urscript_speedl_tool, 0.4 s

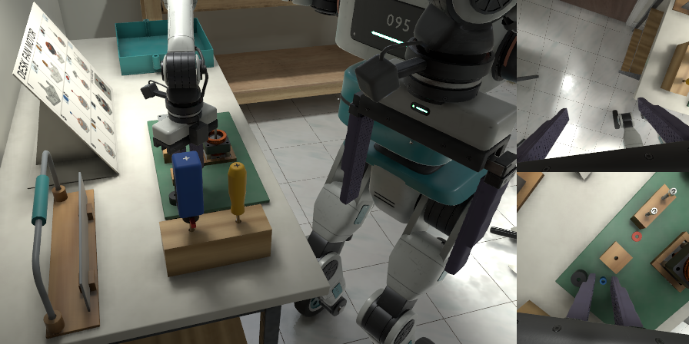R -126 620 766, 0 100 0, 63 0 78, 28. L 165 351 373, 0 100 0, -66 0 75, 128. Base. Camera 652, 2 61 79, 100 -3 0

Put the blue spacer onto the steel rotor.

speedl(in_tool([0.000, 0.000, 0.004, 0.00, 0.00, 0.00]), a=5) # right
rq_move(239) # right
speedl(in_tool([0.000, 0.000, 0.000, 0.00, 0.00, 0.00]), a=5) # left
rq_move(0) # left
set_base([0.000, 0.000, 0.000])
